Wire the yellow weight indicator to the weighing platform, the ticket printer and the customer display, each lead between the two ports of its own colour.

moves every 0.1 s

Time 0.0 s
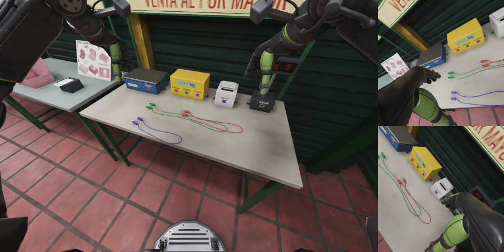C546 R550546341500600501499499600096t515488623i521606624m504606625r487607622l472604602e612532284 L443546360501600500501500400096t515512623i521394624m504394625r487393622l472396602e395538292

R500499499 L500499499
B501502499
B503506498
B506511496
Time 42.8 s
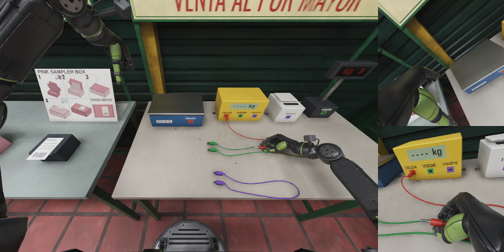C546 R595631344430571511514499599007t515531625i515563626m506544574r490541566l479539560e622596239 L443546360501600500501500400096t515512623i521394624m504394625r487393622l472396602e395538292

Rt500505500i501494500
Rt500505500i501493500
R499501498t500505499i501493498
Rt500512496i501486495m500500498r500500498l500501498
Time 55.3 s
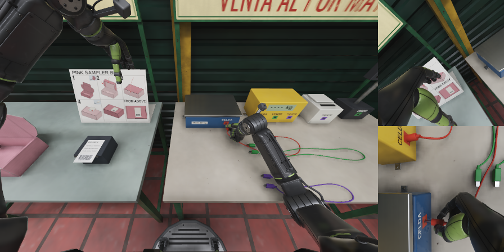C546 R554623368449546573561579493003t514535624i516560626m506544565r490542558l478541552e589614273 L443546360501600500501500400096t515512623i521394624m504394625r487393622l472396602e395538292

R500499506t503519493i503480492m500501498
R500499508t504522492i504477491r500501499
R500499509t505525490i505475489
R499499509t506527488i505472487
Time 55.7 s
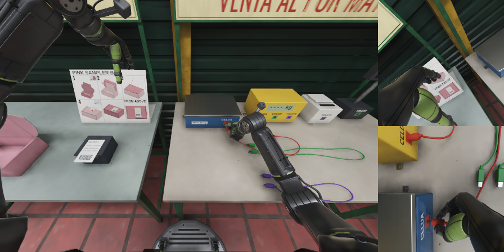C545 R554623371449546572561579492002t512535624i518559626m506545563r490543556l478542551e588614275 L443546360501600500501500400096t515512623i521394624m504394625r487393622l472396602e395538293

R500498507t506530487i504470485
hold
R500498502
R499498501
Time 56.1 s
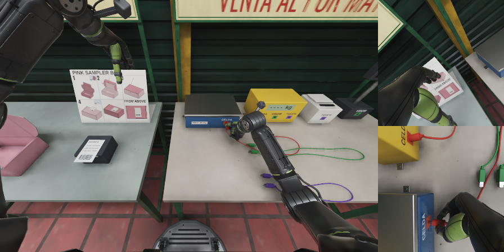C545 R554622371449546572561579492002t511535624i516558625m506545563r490543556l478542551e588614276 L443546360501600500501500400096t515512623i521394624m504394625r487393622l472396602e395538293

hold
R499498501
hold
hold
R500498500t504516495i503484494
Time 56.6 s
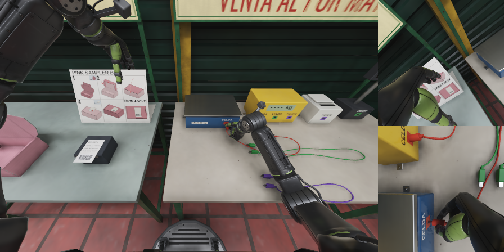C546 R554622371449546573561579492002t511535624i516559625m506545563r490543556l478542551e588614275 L443546360501600500501500400096t515512623i521394624m504394625r487393622l472396602e395538292

R500498499t499500500i500499500
Rt500498500i500502500
Rt500496500i499504500
Rt501491499i499508499m500500502r500499502l500499501
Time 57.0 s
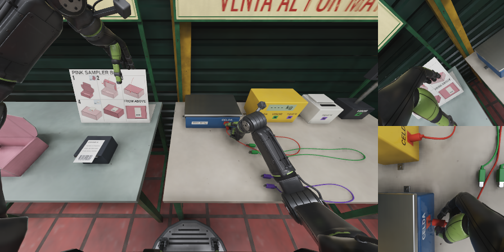C546 R554622370449546573561579493007t511532624i515562626m506545563r490543556l478542551e588614274 L443546360501600500501500400096t515512623i521394624m504394625r487393622l472396602e395538292

R500499497t503492500i499509499m500498506r500497504l500500503
R499498488t503495500i500505500m500499504r500499503l500499503
R498498480m500499507r500497504l501498506
R497496482m500500505r500499506
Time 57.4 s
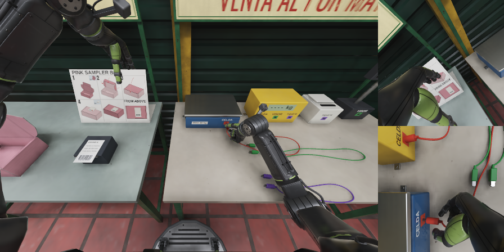C546 R553622365449546573561579493016t514525624i515569625m506544570r490540561l478540556e589615272 L443546360501600500501500400096t515512623i521394624m504394625r487393622l472396602e395538292

R497495488t501501500i500499500m500500505l500500503
R495493495l500500502
R494492500m500500502
R494492503r500500501
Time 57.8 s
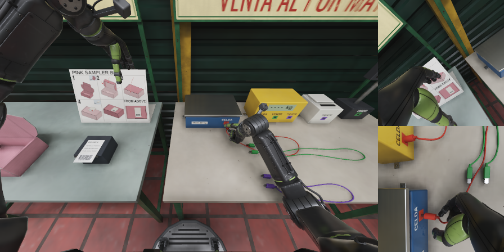C546 R551619364449546573561579493016t515526624i515569626m507543573r490540565l478539559e589615272 L443546360501600500501500400096t515512623i521394624m504394625r487393622l472396602e395538292

R496494504
R498496505i500497500
R498497506
R498497507i500494499
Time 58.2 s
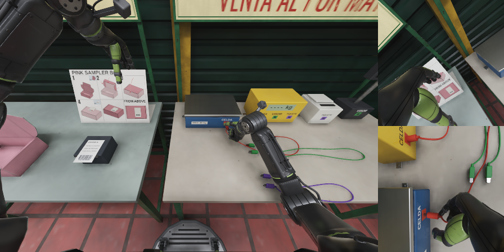C546 R551618366449547573561579492017t515526624i514573626m507544574r490540566l478539559e587615274 L443546360501600500501500400096t515512623i521394624m504394625r487393622l472396602e395538292

R498497507i501492499
R498497507
R498497509i502490498
R497497511
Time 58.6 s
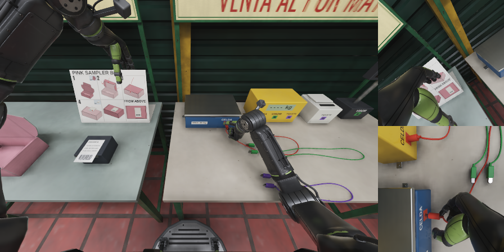C545 R551619368450548572561578491017t515526624i514572626m507544574r490540566l478539559e587614276 L443546360501600500501500400096t515512623i521394624m504394625r487393622l472396602e395538293

R497497512i502489498
R497496513i502488498
R497495514i502487498
Ri502486498
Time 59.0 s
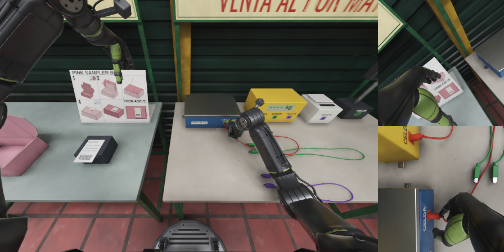C545 R551619370450548572561578490017t515526624i514572625m507544574r490540566l478539559e585613278 L443546360501600500501500400096t515512623i521394624m504394625r487393622l472396602e395538293

R498496506i503485498
R499498500i503484498e505500497
R501500495i503484498
R505499494
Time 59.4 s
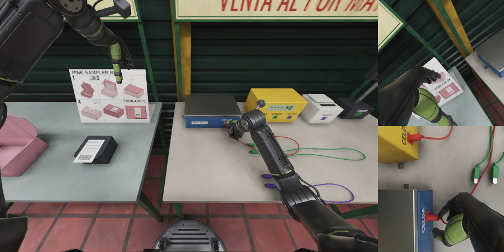C546 R552620368450547573561579491014t515526624i516566626m507543574r490540566l478539559e587613275 L443546360501600500501500400096t515512623i521394624m504394625r487393622l472396602e395538292

R509496494i502487497
R508495495
Ri500499499
Ri498510502
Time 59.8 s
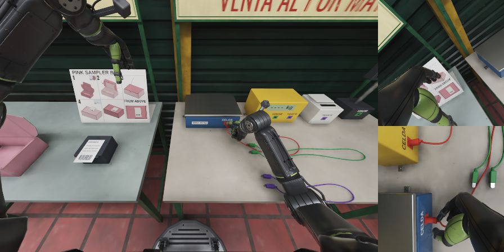C546 R554618367449546573561579493009t515526624i517557623m507544574r490540566l478539559e590614274 L443546360501600500501500400096t515512623i521394624m504394625r487393622l472396602e395538292

Ri498512502
hold
Ri499504501
R501498496
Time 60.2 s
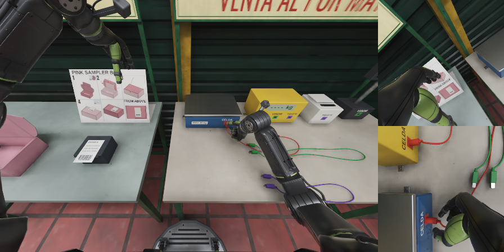C546 R554619367449546573561579493014t515526624i515568625m507544574r490540566l478539559e590614273 L443546360501600500501500400096t515512623i521394624m504394625r487393622l472396602e395538292

R503496491
R506494486
R509492483
R511486481
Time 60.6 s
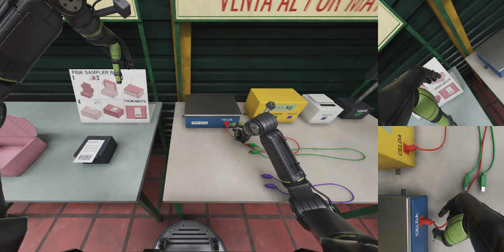C546 R557616361449546573561579493015t515526624i515568626m507544574r490540566l478539559e592614270 L443546360501600500501500400096t515512623i521394624m504394625r487393622l472396602e395538292

R511479478
R509476477501499499500e514493494
R505474478502496498500
R498479482504491496500
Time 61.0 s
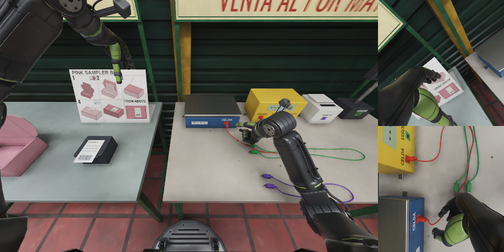C546 R560606352447545572563578497015t515526624i515568626m507544574r490540566l478539559e598612267 L443546360501600500501500400096t515512623i521394624m504394625r487393622l472396602e395538292

R491488487506486493500
R485496493508481491500
R481501497510478489500
R479505498511476488500
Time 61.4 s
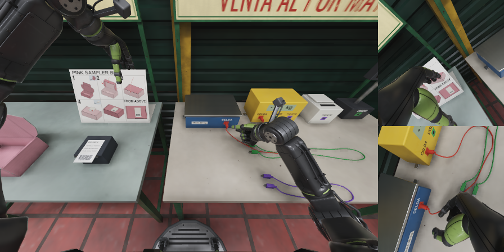C546 R553605349435546561571566526015t515526624i515568626m507544574r490540566l478539559e602611264 L443546360501600500501500400096t515512623i521394624m504394625r487393622l472396602e395538292

R478506498511475488500
R478505499511475488500
R478505499511476488500e510493495
R478505499511476489500
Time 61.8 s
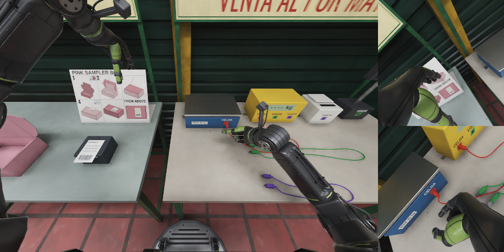C546 R543608348425551543565546560015t515526624i515568626m507544574r490540566l478539559e606609261 L443546360501600500501500400096t515512623i521394624m504394625r487393622l472396602e395538292

R479504499511476489500
R478504499511476488500
R477505498511476488500
R476505498512475488500
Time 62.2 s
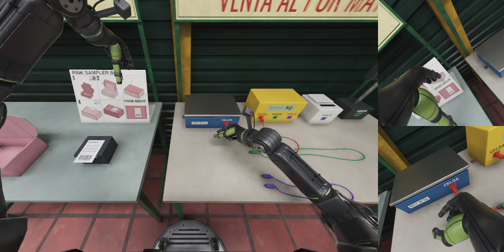C546 R533611347423559524545523586015t515526624i515568626m507544574r490540566l478539559e608607262 L443547360501600500501500400096t515512623i521394624m504394625r487393622l472396602e395538292

R477504499511475488500
R479503499510477489500
R481503499509480490500
R484503498508484492500
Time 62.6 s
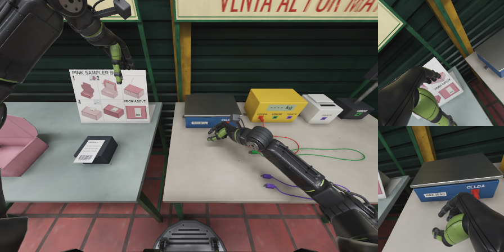C546 R525613347427568511520506598015t515526624i515568626m507544574r490540566l478539559e608604266 L443547360501600500501500400096t515512623i521394624m504394625r487393622l472396602e395538292

R489501498505489495500
R495500499503494498500
hold
hold
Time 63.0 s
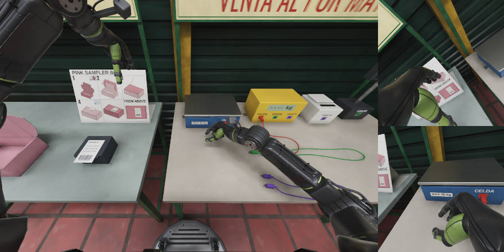C546 R522614347430571507510500600015t515526624i515568626m507544574r490540566l478539559e608603268 L443546360501600500501500400096t515512623i521394624m504394625r487393622l472396602e395538292

hold
B500497500
B499489500
B497478500
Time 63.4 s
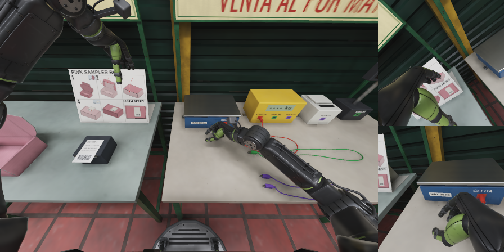C546 R523614347430571507510500600015t515526624i515568626m507544574r490540566l478539559e608603268 L443547360501600500501500400096t515512623i521394624m504394625r487393622l472396602e395538292

B495467500
R505499498 B494456500
B493448500
B492442500
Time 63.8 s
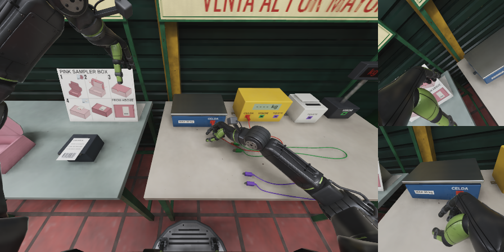C546 R523614346430571507510500600015t515526624i515568626m507544574r490540566l478539559e605603268 L444546360501600500501500400096t515512623i521394624m504394625r487393622l472396602e392538293

B492439500
B492438500
B492440500
B492443500
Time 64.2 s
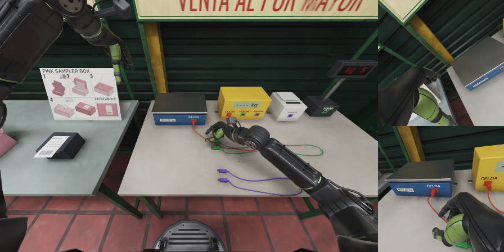C546 R522614347430571507510500600015t515526624i515568626m507544574r490540566l478539559e604603268 L443546360501600500501500400096t515512623i521394624m504394625r487393622l472396602e391538292

B493448500
B494457500
B495467500
B497478500
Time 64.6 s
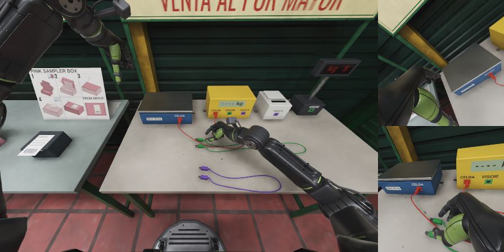C546 R521614347429571507510500600015t515526624i515568626m507544574r490540566l478539559e604603268 L443546360500600500501500400096t515512623i521394624m504394625r487393622l472396602e392538292

B499490500
hold
hold
hold
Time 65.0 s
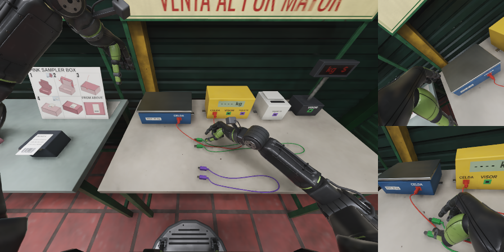C546 R522614347430571507510500600015t515526624i515568626m507544574r490540566l478539559e608603268 L443547360501600500501500400096t515512623i521394624m504394625r487393622l472396602e395538292

hold
hold
hold
hold
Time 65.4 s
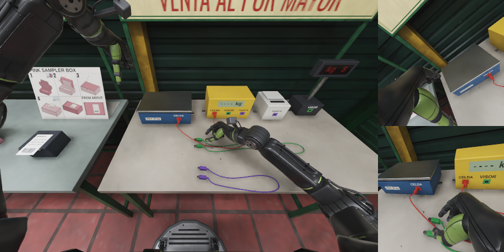C546 R522614347430571507510500600015t515526624i515568626m507544574r490540566l478539559e607603268 L443546360501600500501500400096t515512623i521394624m504394625r487393622l472396602e394538292

hold
R497503502500501500500t500501500i500497499
R495508506500502500500t501507499i501492498m500500499r500500499
R491515511500504500500t500502500i500496499m499500500r500501500
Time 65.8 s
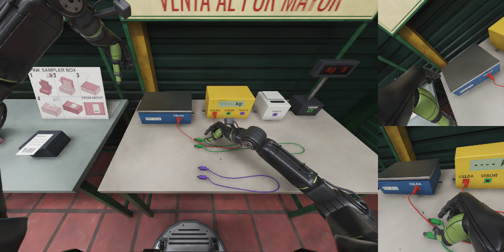C546 R521617349430571508512500599009t515529624i516563624m507544573r490540566l478539559e606604269 L443546360501600500501500400096t515512623i521394624m504394625r487393622l472396602e395538292

R487520514500505500500t501508498i501492498m500500498r500500498l501500499
R486523515500505500500t500497501i500503501m500500501r500500501l501500501
R488522514501505499500t500503500i500498500m501500500r500500499l501500500
R493519509501504499500t499496501i499505501m500500502r500500501l500500501
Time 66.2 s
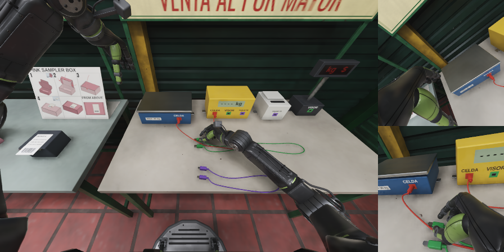C546 R515627355431571513519500598007t515531624i516562625m507543573r490540565l479539559e597611270 L443547360501600500501500400096t515512623i521394624m504394625r487393622l472396602e395538292

R497515503i499503501
R500511500
R501507499
R500502499
